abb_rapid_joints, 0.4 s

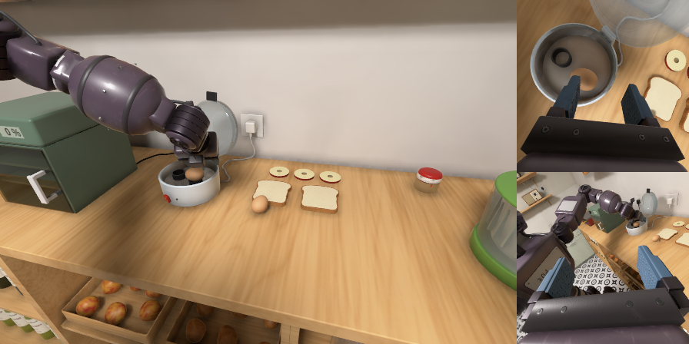R joints 53 40 -6 113 -52 71 -20, 494 -100 409, -28 96 -7, 94 26 -22, 94. L joints 75 102 -88 121 48 -77 -66, 502 556 141, 29 62 -73, 90 -44 -2, 63. Torso joints 241. Camera 338 -24 430, 43 75 -50, 86 -51 -2
T_ROB_R: MoveAbsJ [53.3,39.6,-6.3,113.1,-52.3,71.1,-19.8], vmax, fine, tool0;
T_ROB_R: g_MoveTo 94.0;
T_ROB_L: MoveAbsJ [74.7,102.1,-88.3,121.1,47.8,-76.9,-66.0], vmax, fine, tool0;
T_ROB_L: g_MoveTo 62.8;
Set_torso [241.2];

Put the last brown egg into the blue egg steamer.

T_ROB_L: MoveAbsJ [75.7,93.2,-89.7,123.2,40.2,-73.5,-68.7], vmax, fine, tool0;
